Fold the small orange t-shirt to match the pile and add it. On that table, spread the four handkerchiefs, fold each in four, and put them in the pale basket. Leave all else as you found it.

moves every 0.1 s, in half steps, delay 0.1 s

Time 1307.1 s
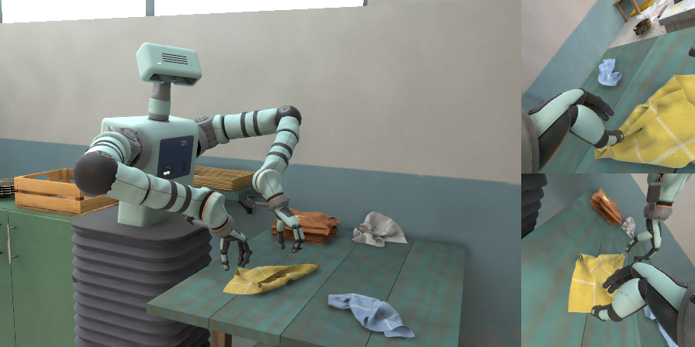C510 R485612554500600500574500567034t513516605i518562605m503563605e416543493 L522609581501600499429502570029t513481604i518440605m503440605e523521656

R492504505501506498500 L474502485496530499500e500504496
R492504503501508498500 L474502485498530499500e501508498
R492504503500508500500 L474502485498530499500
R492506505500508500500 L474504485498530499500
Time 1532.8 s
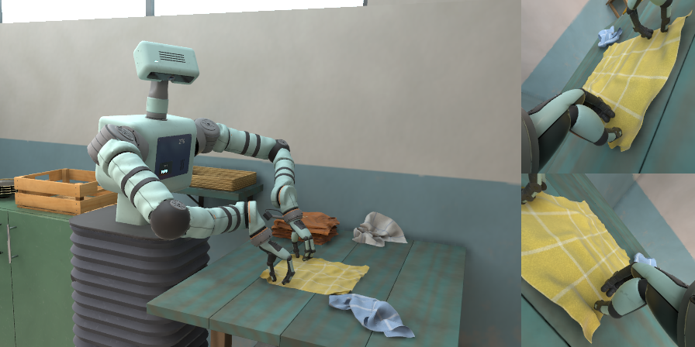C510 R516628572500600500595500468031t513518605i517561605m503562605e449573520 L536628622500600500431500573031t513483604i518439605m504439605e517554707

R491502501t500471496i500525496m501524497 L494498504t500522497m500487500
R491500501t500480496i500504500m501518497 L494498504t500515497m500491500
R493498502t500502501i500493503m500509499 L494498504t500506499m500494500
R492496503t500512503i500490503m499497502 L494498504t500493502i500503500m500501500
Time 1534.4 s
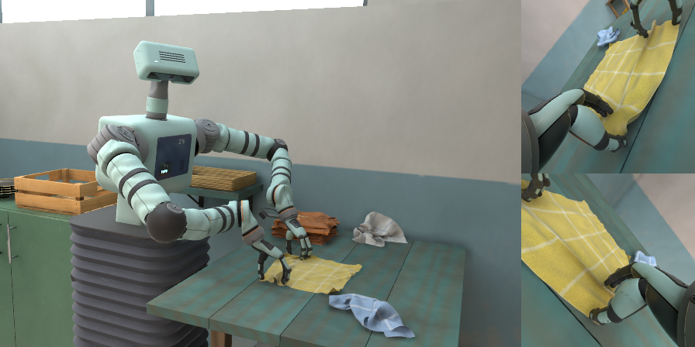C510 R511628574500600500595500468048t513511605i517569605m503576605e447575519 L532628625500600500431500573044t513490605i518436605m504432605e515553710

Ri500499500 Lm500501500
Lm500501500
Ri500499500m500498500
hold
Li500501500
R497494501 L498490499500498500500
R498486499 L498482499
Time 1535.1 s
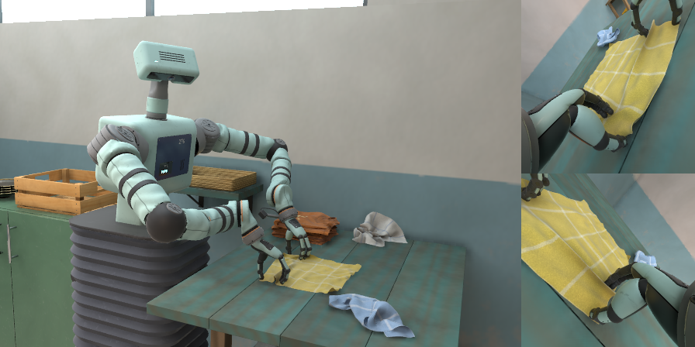C510 R511628574500600500595500468046t513511605i517567605m504573605e447575519 L532628625500600500431500572042t513490605i518437605m504433605e515553710

R498476499 L500474500500496500500i500501500m500501500
R500468500t500493499i500508500m500502500e508482495 L501468498500494500500t500503500i500491500m500495500
R507464498500502500500t499492499i500509500m500504500e514478497 L507466494500490500500t500506500i500488500m500492500
R515464495500504500500 L517464489500486500500
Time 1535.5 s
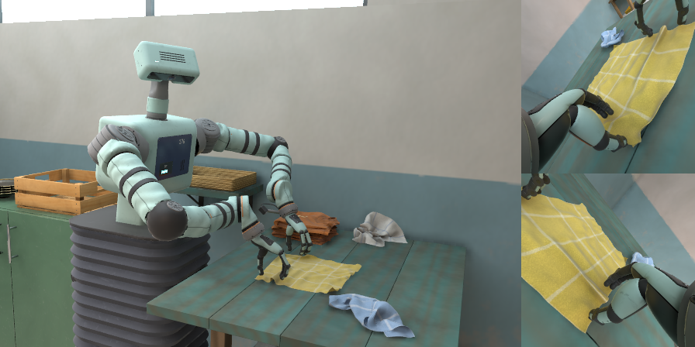C510 R512623574500600500595500468053t513507605i517571605m503574605e449571518 L533623625500600500428500570047t513491605i518433606m504431605e516550710

R528464487500506500500m500502500 L533462481500482500500e516478476
R539464483500506500500 L547464473500480500500
R543472483500506500500 L550472472500480500500
R543482483500506500500 L547480473500482500500
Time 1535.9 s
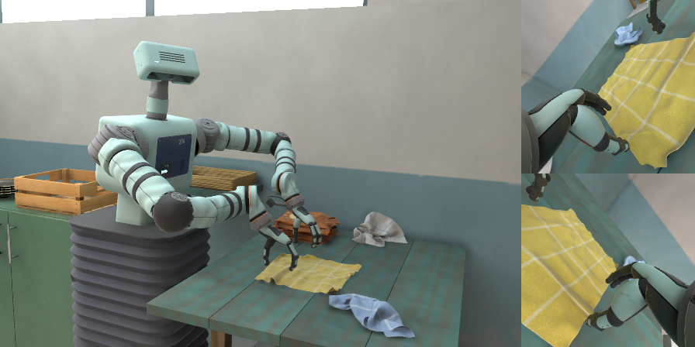C510 R519616571499600500593501464061t512503604i517576605m503577605e453567519 L542615620500600499419500559057t513496605i518426605m504426605e519547704

R538490485501506498500 L542490475501486498500
R533498487499506497500 L535500477501490498500
R531508486499506497500 L532506478500490500500
R528514487500504500500 L529512481500492500500
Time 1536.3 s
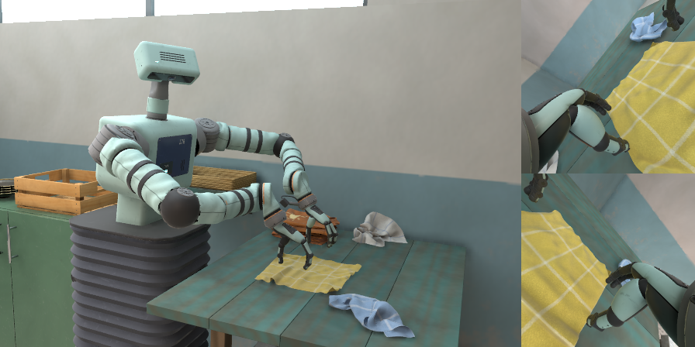C510 R528615567500600500591500459061t512503604i517576605m503577605e456566522 L551615615499600500413500550057t513496605i518426605m504426605e522548697

R523514490500504500500 L521514485499494497500
R516512493 L514512491499496497500
R506506496 L506506496
hold
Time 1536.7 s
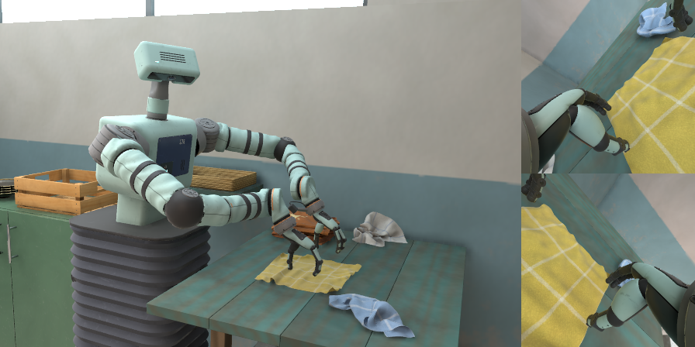C510 R533619565499600500590501457061t512503604i517576605m503577605e457567524 L556618612500600500412500547057t513496605i518426605m504426605e522551693

R497496501
hold
L497496501500498500500
hold
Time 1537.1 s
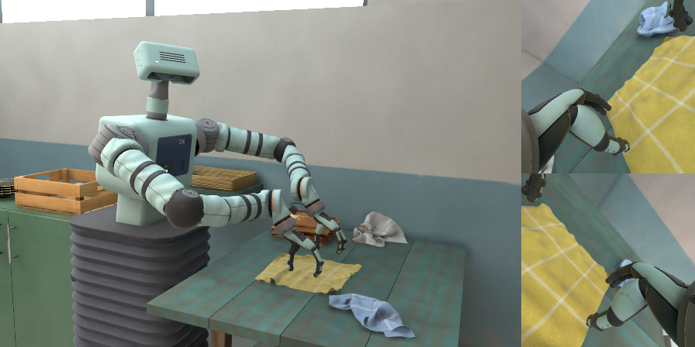C510 R533619565500600500590500457061t512503604i517576605m503577605e457567524 L556618612500600500411500546057t513496605i518426605m504426605e522551693

R490498503t500507500i500493500m500494500 L493498502t500496500i500505500m500505500
R479502509500502500500m500489500 L482502508
R471506514t500507500i500494500m500493500 L472506513t500496500i500505500m500505500
R466510515500502500500t500505500i500495500m500495500e494508498 L468510516t500496500i500505500m500505500
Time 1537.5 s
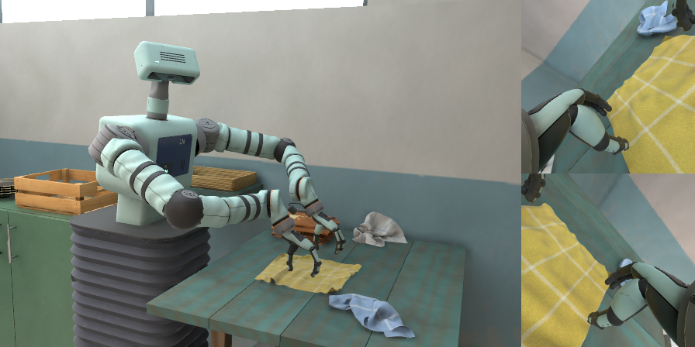C510 R530619567500600500590500456049t512508604i517570605m503569605e456569524 L554619613500600499411500546050t513493605i518431605m504430605e522551695

R474512511i500497500m500500501 L474512511t500496500m500504500
R487514506500502500500t501507500i500495500m500498500 L488514504t500496500
R495516502t500500501i501500500m500499500 L497516501t500498500i500502500
R498516499t500504500i500497500m500497499 L498516499t500494500i500505500m500502500
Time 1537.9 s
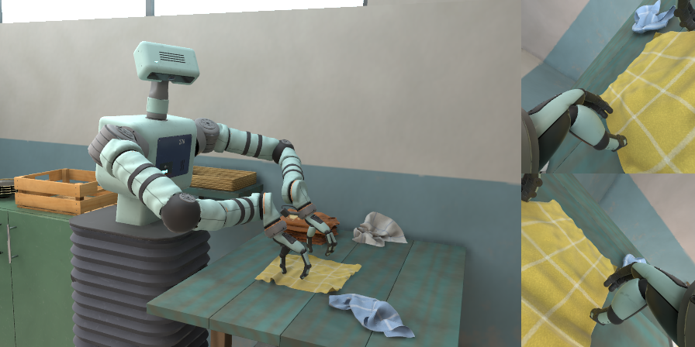C510 R526623569500600500589500455039t513514604i517565605m504567605e455571524 L550623615500600499411500546042t513488605i518435605m504434605e521554696

R498516499t500499500i500501500m500499500 L496516499t500499500i500501500m499500500
R498516499 L497516501i500498500m500500501e501506492
R497514501i500501500 L497516501
R497512501 L498512499
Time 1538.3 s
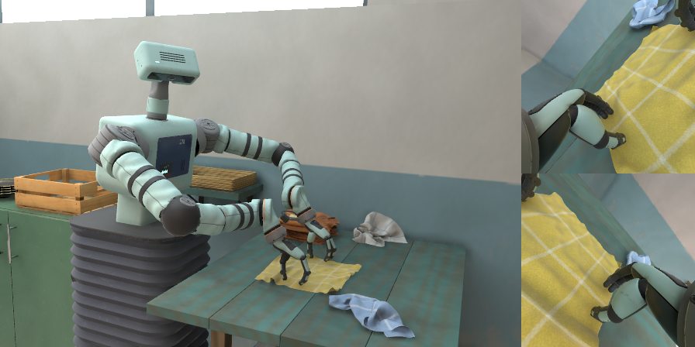C510 R526627569500600500589500455039t513514604i518565605m504566605e454573525 L550627615500600500411500546039t513487605i518436605m503434606e521556695

R498506499 L498506499
Lm500500499
hold
hold
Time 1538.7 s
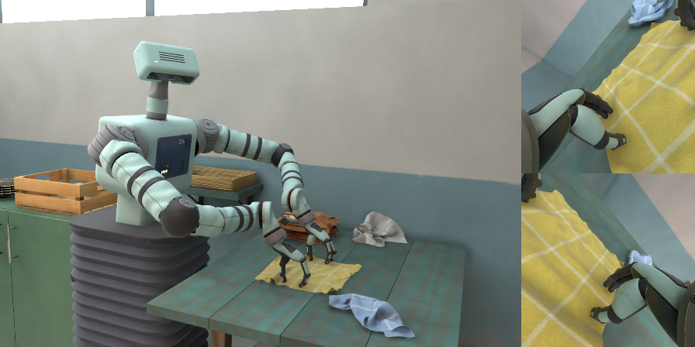C510 R526628569500600500589500455039t513513604i518565605m504565605e454573525 L550628615500600499411500546040t513487605i518435605m504435605e520556695

Rt500503500i500498500m500498500 Lt500497500i500503500m500502500
Rt500505500i500495500m500495500 Lt500495500i500505500m500504500
Li500505500
Rt500505500i500496500m500496500 Lt500495500i500505500m500504500
Ri500496500m500496500 Lt500495500i500505500m500504501
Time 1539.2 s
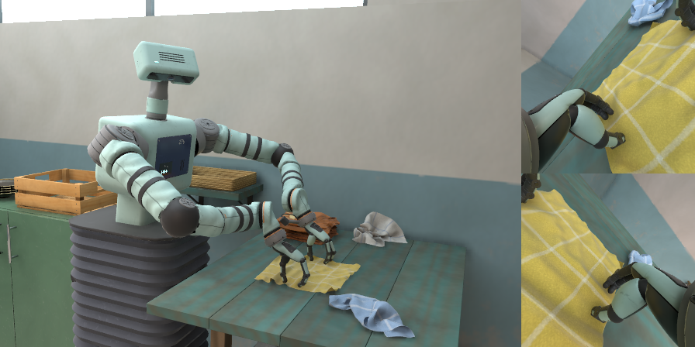C510 R526628569500600500589500455033t513516604i518561605m504561605e454573525 L549628615500600499411500546033t513484605i518439605m504438605e521556695

Rt500504500i500496500m500496500 Lt500495500i500505500m500504501
Rt500504500i500496500m500496500 Lt500495500i500505500m500505500
Rt500505500i500496500m500496500 Lt500494500i500505500m500506500
Rt500505500i500496500m500496500 Lt500494500i500505500m500505500
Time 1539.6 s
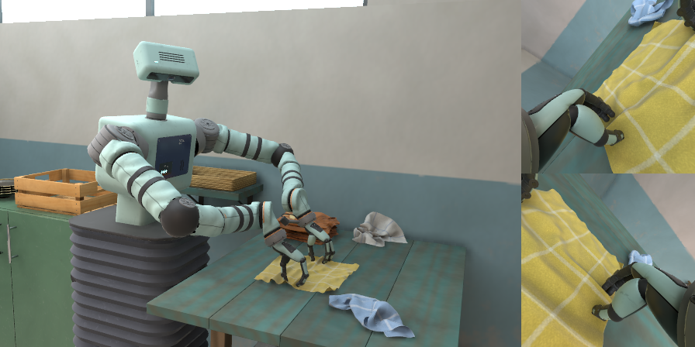C510 R526628569500600500589500455026t512518605i518557605m504556605e454573525 L550628615500600499411500546023t513480605i518445605m504444605e521556695

Rt500505500i500496500m500496500 Lt500494500i500506500m500505500
Rt500506500i500496500m500496500 Lt500494500i500506500m500505500
Ri500496500m500496500 Lt500493500i500506500m500505500
Rt500506499i500496500m500496500 Lt500493500i500506500m500506500
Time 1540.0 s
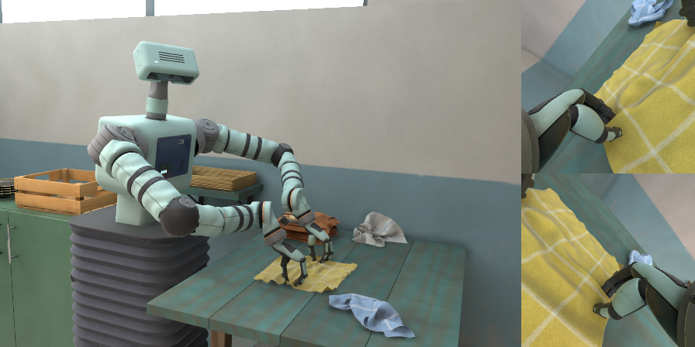C510 R526628569500600500589500455017t512522605i518552605m504551605e454573525 L549628615500600499411500546011t513474605i518452606m504450606e521556695

Rt500507499i500496500m500496500 Lt500492499i500506499m500506499
Ri500495500m500496500 Lt500492499i500507498m500506499
Ri500495500m500496500 Lt500492499i500506498m500505500
Rt500504500i500495500m500495500 Lt500497499m500505500
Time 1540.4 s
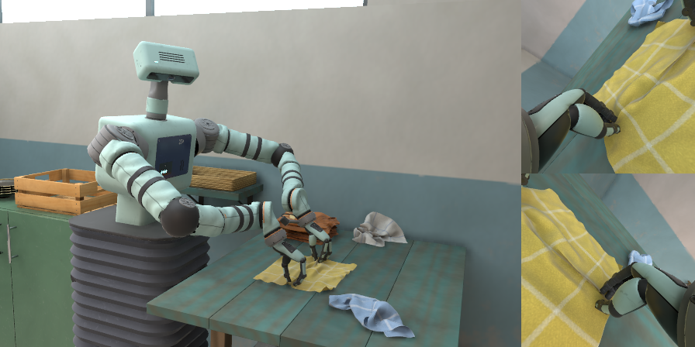C510 R526628569500600500589500455006t512528604i518547605m504547605e454573525 L550628615500600499411500546000t512469606i518457605m504457605e521556695

Ri500495500m500495500 Li499503499m500505500
Rt500504500i500494499m500495500 Lt501490497m500502498
Rt500506500i500494498m500494500 Lt501485496i499505498m500502498
Rt500503499i500497499m500499499 Li499506498
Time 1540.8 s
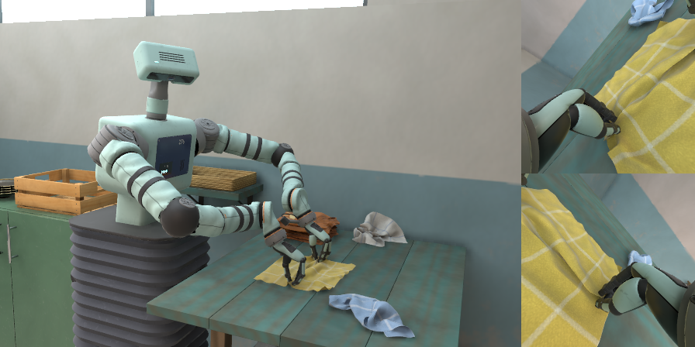C510 R526628569500600500589500455002t513528605i518543606m503542606e454573525 L550628615500600499411500546000t512469605i518458605m503459605e521556695

Rt500509497i499495498m500497498
Rt500512496i499492497m500496498
Lt501487496i499508497
Lm500503499
hold
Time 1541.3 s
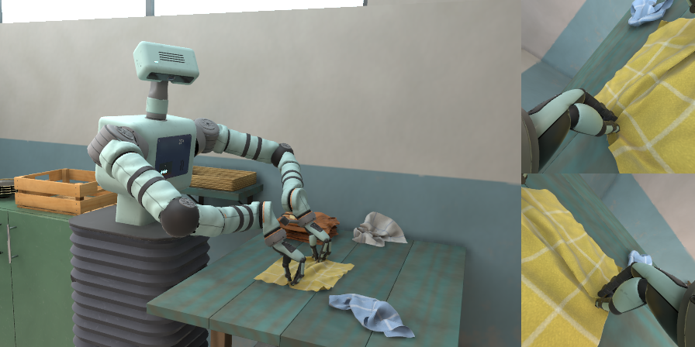C510 R526628569500600500589500455000t513529605i518541605m503541605e454573525 L549628615500600499411500546000t512467606i519456606m503458606e521556695

hold
hold
Lm501503498
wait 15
R498494499 L499492502
R498484499 L499482502
R496478500 L498476499
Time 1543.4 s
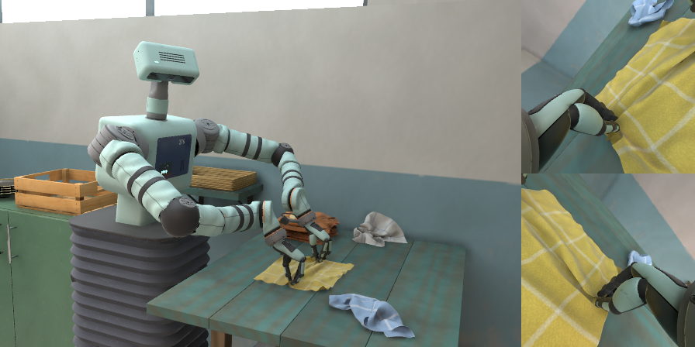C510 R526627569500600500589500455000t513530605i518541605m503541606e454573525 L550627615500600500411500546000t513467606i519456606m504458605e521555696

R496474500 L496472499
R497474501 L496472500
R498474499 L497474501
R498474499 L500476500
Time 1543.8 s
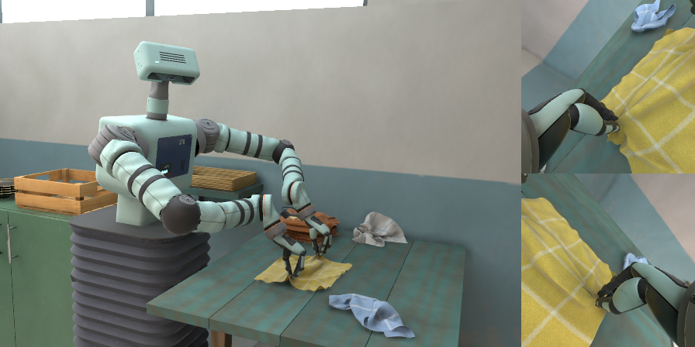C510 R526622569500600500589500455000t513530605i518541605m503541606e455571524 L550621615500600499411500546000t513467605i519456606m504458605e521552697

R498478499 L498478499
R498486499 L498484499
hold
hold
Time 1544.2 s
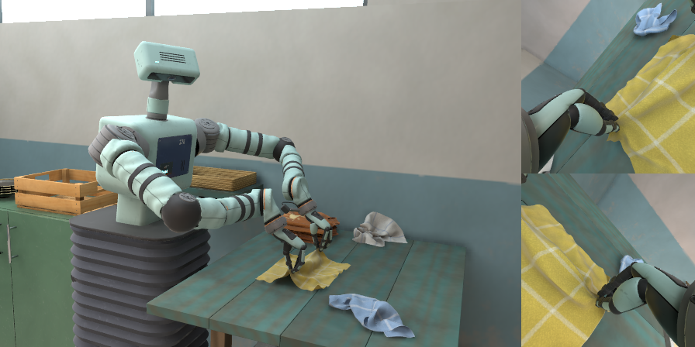C510 R526619569500600500589500455000t513530605i518541605m503541606e455569523 L550618615500600499411500546000t513467605i519456606m504458605e521551697

hold
R498490499 L497490501
R498480499 L496480500
R498470499500498500500e506480496 L496470500
R498462499 L497464503
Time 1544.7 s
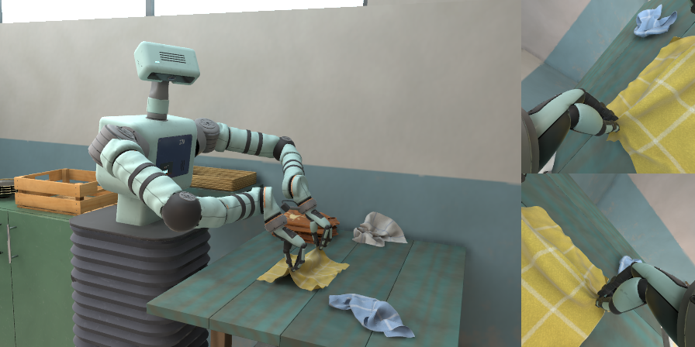C510 R526616569500600500590500455000t513530605i518541605m503541606e456567522 L549616615500600499411500546000t513467605i519456606m504458605e521549698

R499460497 L497460503
R501460498500498500500 L496460500
R500462500 L496460500
R498462499 L497460501
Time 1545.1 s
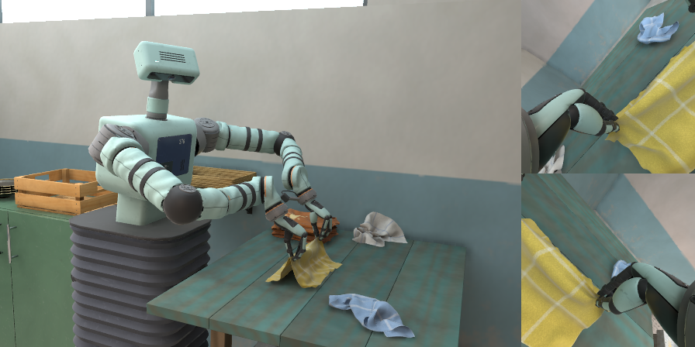C510 R527608568500600500590500457000t513530605i518541605m503541606e457563521 L549608616500600499411500546000t513467605i519456606m504458605e521544699

R498460499 L497460501
R498460499500498500500 L497460501
R500460500 L497460503
R501460498 L496460500e501472498
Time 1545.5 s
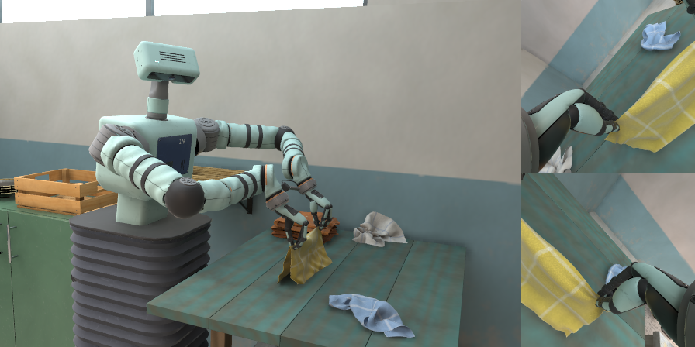C510 R527600568500600500591500458000t513530605i518541605m503541606e458558520 L549599616500600499411500546000t513467605i519456606m504458605e521539700

R498460499 L496462500
R498462499500498500500 L497462501
R498470499 L497468501
R497476501 L497476501
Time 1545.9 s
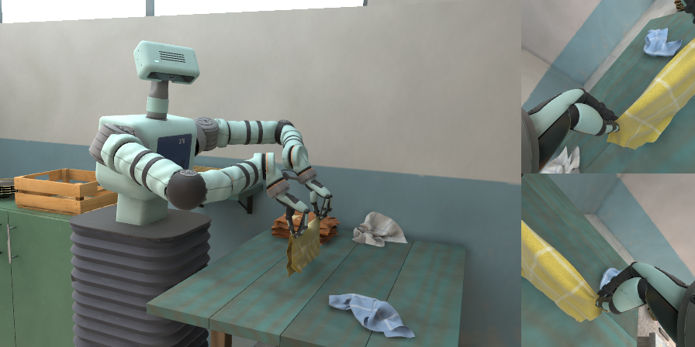C510 R527592568500600500591500458000t513530605i518541605m503541606e459554520 L549592616500600499411500546000t513467605i519456606m504458605e521533701

R498486499 L498486499
hold
hold
hold
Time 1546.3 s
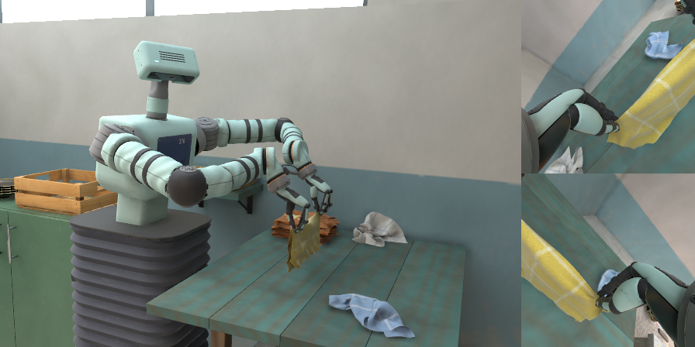C510 R527590568500600500591500459000t513530605i518541605m503541606e459553519 L549590616500600499411500546000t513467605i519456606m504458605e521533701

R496496500
hold
hold
hold
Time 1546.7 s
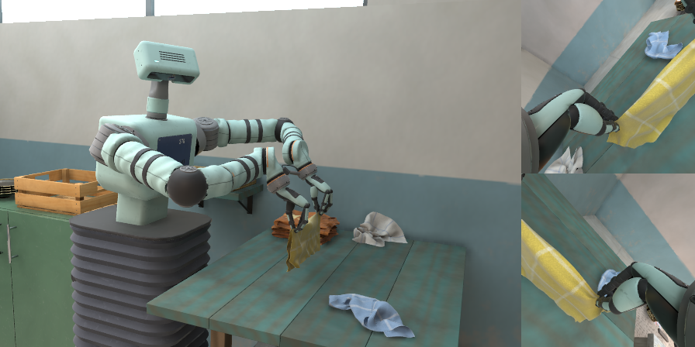C510 R527590568500600500591500459000t513530605i518541605m503541606e459553519 L549590616500600499411500546000t513467605i519456606m504458605e521533701

hold
hold
hold
hold
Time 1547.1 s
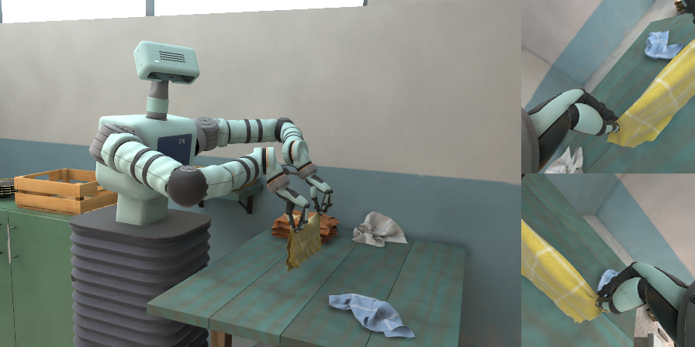C510 R527590568500600500591500458000t513530605i518541605m503541606e459553519 L549590616500600499411500546000t513467605i519456606m504458605e521533701

hold
hold
hold
hold
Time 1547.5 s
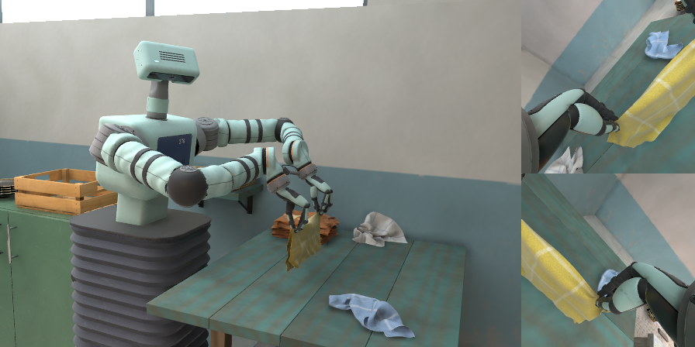C510 R527590568500600500591500459000t513530605i518541605m503541606e459553519 L549590616500600499411500546000t513467605i519456606m504458605e521533701

hold
hold
R485498505501500503500 L485498505501500503500
R474500511502500505500 L474500511502500505500
R464502516504500506500 L464502516504500506500
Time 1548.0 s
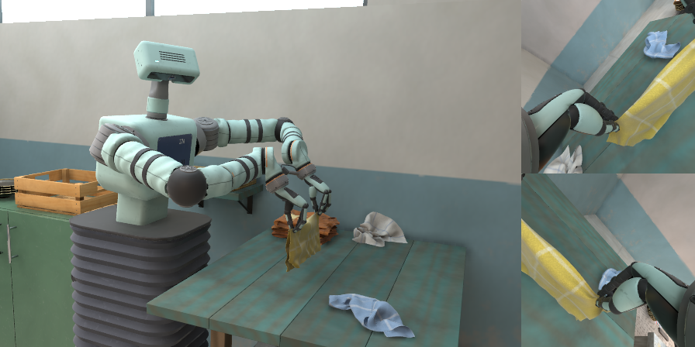C510 R525590569498600501591502458000t513530605i518541605m503541606e459553519 L546590617498600500411498546000t513467605i519456606m504458605e521532702

R459504518503500508500 L459504518505500508500
R462508515505500510500 L461506517505500510500
R467510513504500512500 L469508514505500510500
R475510510506500513500 L475510510506502511500
